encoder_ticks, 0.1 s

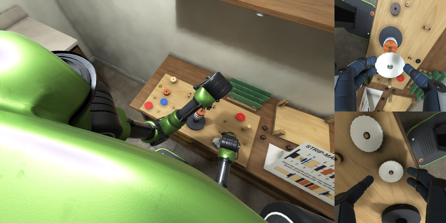R joints -8 -21 113 -20 -56 -140, 396 -202 56, 3 8 -100, -91 42 0, 66, tips 0 -43 145, 12 41 147, -12 41 147. L joints -35 14 125 -27 -106 -144, 466 2 327, 2 -9 -100, 97 25 0, 51, tips 0 34 145, 12 -34 146, -12 -34 147. Torso joints 738. Base. Camera 84 29 911, 35 20 -91, 50 -87 0
1961,1810,3329,1815,1408,456,66,0,-43,145,12,41,147,-12,41,147,1652,2207,3472,1736,844,407,51,0,34,145,12,-34,146,-12,-34,147,738,0,0,2048

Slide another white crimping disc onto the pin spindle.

1961,1809,3329,1815,1408,457,67,0,-43,145,12,41,147,-12,42,147,1656,2183,3468,1749,876,430,37,0,26,144,12,-28,146,-12,-26,146,738,0,0,2048
